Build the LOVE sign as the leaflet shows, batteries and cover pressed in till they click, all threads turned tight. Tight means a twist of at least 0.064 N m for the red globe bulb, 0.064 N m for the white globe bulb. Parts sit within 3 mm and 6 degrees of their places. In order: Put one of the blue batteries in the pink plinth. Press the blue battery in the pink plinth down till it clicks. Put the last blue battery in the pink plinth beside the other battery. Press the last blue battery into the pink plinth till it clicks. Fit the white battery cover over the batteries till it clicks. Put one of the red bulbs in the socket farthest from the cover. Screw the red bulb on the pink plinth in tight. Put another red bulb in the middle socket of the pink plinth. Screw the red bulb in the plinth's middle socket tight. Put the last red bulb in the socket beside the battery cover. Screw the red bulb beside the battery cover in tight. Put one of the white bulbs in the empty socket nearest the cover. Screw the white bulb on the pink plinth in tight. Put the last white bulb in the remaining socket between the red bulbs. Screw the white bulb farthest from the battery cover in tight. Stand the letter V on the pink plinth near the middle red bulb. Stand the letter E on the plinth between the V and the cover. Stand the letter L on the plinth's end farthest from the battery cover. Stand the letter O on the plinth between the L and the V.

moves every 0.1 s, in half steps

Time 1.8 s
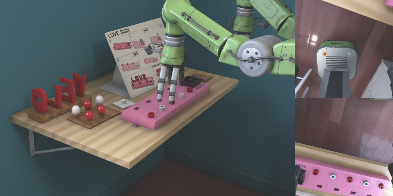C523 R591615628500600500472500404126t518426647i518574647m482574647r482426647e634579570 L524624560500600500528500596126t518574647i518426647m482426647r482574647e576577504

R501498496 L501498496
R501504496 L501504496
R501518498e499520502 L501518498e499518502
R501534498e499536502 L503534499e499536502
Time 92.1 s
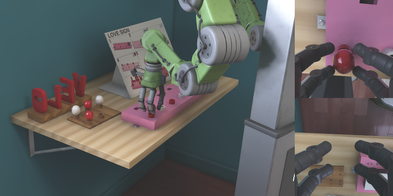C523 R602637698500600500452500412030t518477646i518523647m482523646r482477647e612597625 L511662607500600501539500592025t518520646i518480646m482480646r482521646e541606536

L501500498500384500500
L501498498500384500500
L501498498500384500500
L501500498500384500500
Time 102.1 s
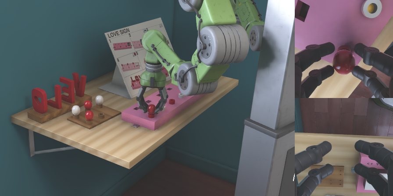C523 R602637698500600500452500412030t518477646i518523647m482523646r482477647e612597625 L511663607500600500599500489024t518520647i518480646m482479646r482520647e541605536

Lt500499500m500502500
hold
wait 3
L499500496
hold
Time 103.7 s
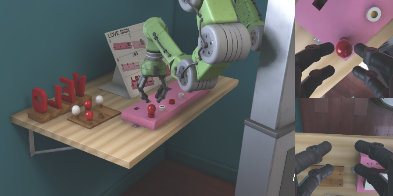C523 R602637698500600500452500412030t518477646i518523647m482523646r482477647e612597625 L511651607500600500599500516025t519521647i518479646m482479646r482521647e541602537

L501488498500492500500
hold
L501500498
B500499500
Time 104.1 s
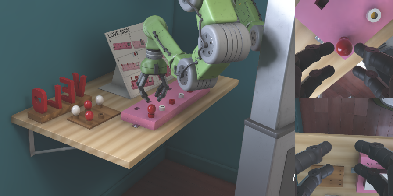C523 R602637698500600500452500412030t518477646i518523647m482523646r482477647e612597625 L511650607500600500598500518025t519521647i518479646m482479646r482521647e540602537

B503491499
B508479497
B511470496
B510471496
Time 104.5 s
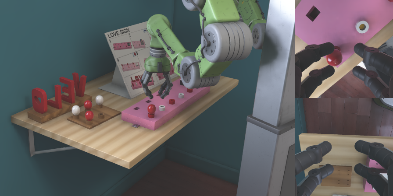C523 R608636706500600501451501413030t518477646i518523647m482523646r482477647e616597632 L516650616500600501599500517025t519521647i518479647m482479646r482521647e544602544

B507481497
hold
hold
hold
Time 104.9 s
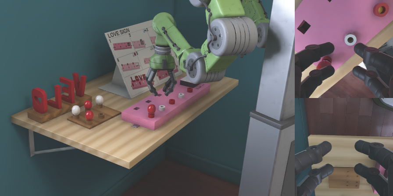C523 R610637710500600500451500413030t518477646i518523647m482523646r482477647e619597636 L518650620500600500599500516025t519521647i518479646m482479646r482521647e547602549

hold
hold
hold
hold
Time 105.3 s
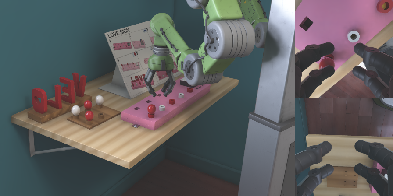C523 R610637709500600500451500413030t518477646i518523647m482523646r482477647e619597636 L518650619500600500599500516025t519521647i518479646m482479646r482521647e547602549

hold
hold
hold
L480500495500484500500
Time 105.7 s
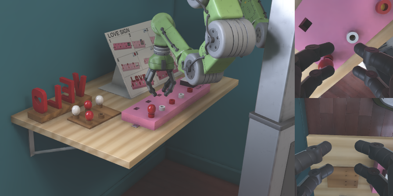C523 R610637709500600500451500413030t518477646i518523647m482523646r482477647e619597636 L518650619500600500598500518025t519521647i518479646m482479646r482521647e547602549

L463502502500464500500
L443504506500442500500
L426506506502424501500
L413508506500412500500
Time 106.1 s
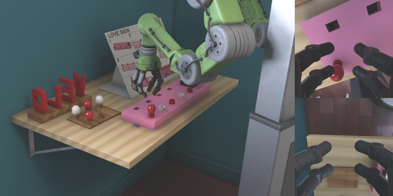C523 R610637710500600500451500413030t518477646i518523647m482523646r482477647e619597636 L504652621500600500579500561025t519521647i518479646m482479646r482521647e544604555

L405506505500404500500
L402506502501402503500
L402506502501402503500
L403506505499402502500
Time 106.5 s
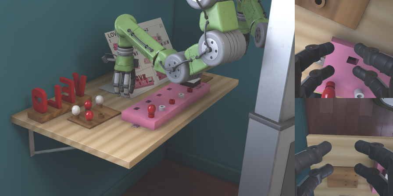C523 R610637709500600500451500413030t518477646i518523647m482523646r482477647e619597636 L483653622501600500517500598025t519521647i518479646m482479646r482521647e534606564

L403506506499402502500
L403508506501402503500
L403510505501404503500
L409512505500408500500
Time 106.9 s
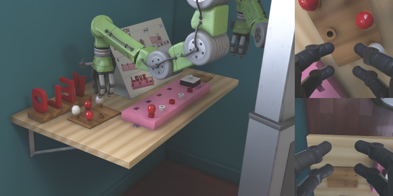C523 R610637709500600500451500413030t518477646i518523647m482523646r482477647e619597636 L462656624501600500448500585025t519521647i518479646m482479646r482521647e520607573

L418512503500418500500
L437514504501436503500
L457514502501456503500
L481508500501476503500
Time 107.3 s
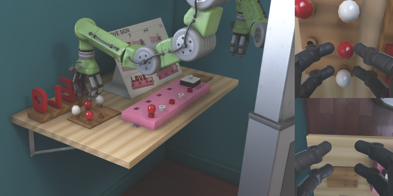C523 R610637709500600500451500413030t518477646i518523647m482523646r482477647e619597636 L449659625501600500417501555025t519521647i518479646m482479646r482521647e510605578

L496502499
hold
hold
hold
hold
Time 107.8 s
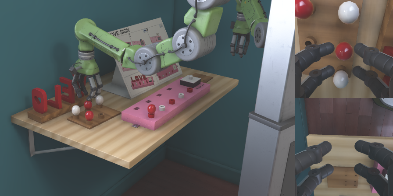C523 R610637709500600500451500413030t518477646i518523647m482523646r482477647e619597636 L449659625500600501416500554025t519521647i518479646m482479646r482521647e510605578

hold
L502498501
hold
hold
hold
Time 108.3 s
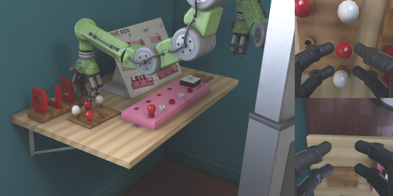C523 R610637709500600500451500413030t518477646i518523647m482523646r482477647e619597636 L449659625500600501416500554025t519521647i518479646m482479646r482521647e510605578

L503512499t500498499i500502499m500502499r500497499
L504526501t500495499i500508498m500508498r500492498
L504534501t500499500i500502500m500502500r500498500
L503534499t500497499i500505499m500505499r500494498
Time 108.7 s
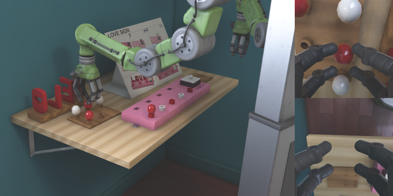C523 R610637709500600500451500413030t518477646i518523647m482523646r482477647e619597636 L450665626500600501416500554018t519518646i518483646m482483646r482517646e510606578

L501528498t500502501i500497501m500497501r500503501
L501518498m500498501
hold
hold
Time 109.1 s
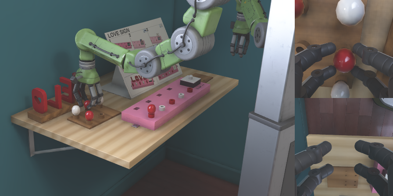C523 R610637709500600500451500413030t518477646i518523647m482523646r482477647e619597636 L449668626500600501416500554022t519519647i518481646m482481647r482519647e510608578

hold
Lt500495500i500504500m500505500r500495500
hold
Lt500495500i500504500m500505500r500495500
Lt500495500i500504500m500505500r500495500
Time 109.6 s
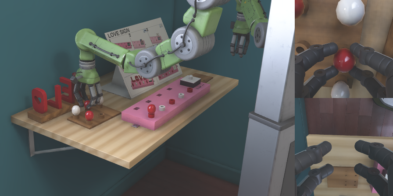C523 R610637709500600500451500413030t518477646i518523647m482523646r482477647e619597636 L450668626500600501416500554014t519514647i518485646m482486647r482515647e510608578

Lt500495500i500504500m500505500r500495500
Lt500495500i500504500m500505500r500495500
Lt500498499i500502499m500503499r500497499
Lt500495497i500507497m500508496r500493496
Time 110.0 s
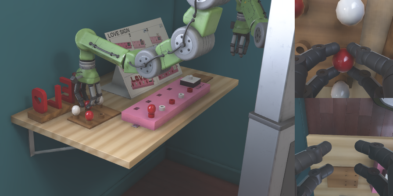C523 R610637709500600500451500413030t518477646i518523647m482523646r482477647e619597636 L449668626500600501416500554008t519511647i518487647m482488647r482512647e510608578

Lt500493496i500510496m500511495r500490495
hold
L501492498i500508497m500509496
L501478498
